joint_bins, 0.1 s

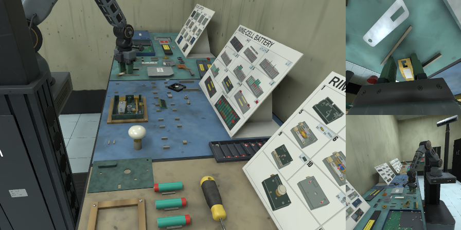R joints 47 39 108 0 33 -6, 355 -322 814, 0 0 -100, -66 -76 0, 37. Torso joints 479. Base. Camera -770 -372 1225, 85 -15 -51, -15 -99 4

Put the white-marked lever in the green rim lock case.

129 127 130 128 127 127 100 128 128 128 128
